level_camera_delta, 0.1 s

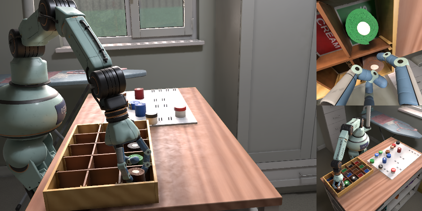R -89 419 736, 20 97 -16, 74 -26 -62, 42, tips 0 28 102, 26 14 147, -26 14 147. Base. Camera 475, -1 30 95, 100 4 0

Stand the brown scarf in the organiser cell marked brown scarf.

R500504500500500500499t500500500i500500500m500500500
